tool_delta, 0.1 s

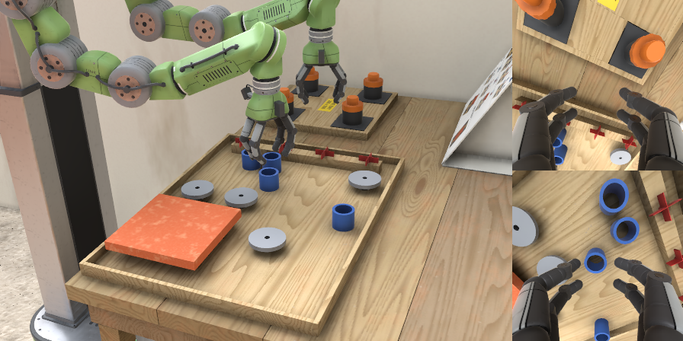R -1 618 1288, 0 100 0, 80 0 60, 48, tips 18 -32 146, 18 32 146, -18 32 146, -18 -32 146. L 140 584 1542, 0 100 0, 100 0 -6, 61, tips 19 39 147, 18 -38 146, -18 -40 146, -18 39 146. Base. Camera 1515, -2 46 89, 100 5 0

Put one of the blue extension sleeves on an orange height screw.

R499497511500500500501t500500500i500500500m500500500r500500500 L500500500500500500501t500500500i500500500m500500500 B500500500
